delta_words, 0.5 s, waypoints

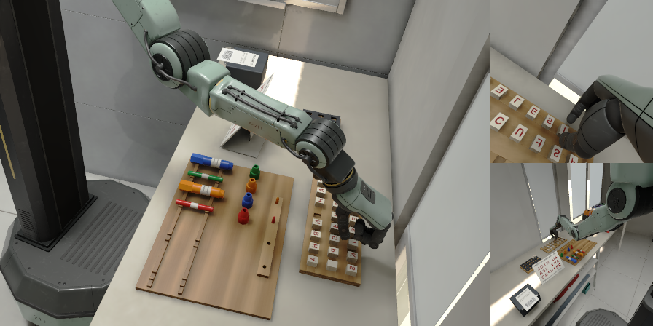R 317 755 641, 0 100 0, 97 0 -24, 9, tips 20 36 148, 21 76 150, 8 53 90, -14 48 80. Base. Camera 805, 8 67 74, 99 -11 0

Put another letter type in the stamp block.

R down 14 away 1 tipaway 0 close 4t500505500i500497500m500500500r500500501 B500500500
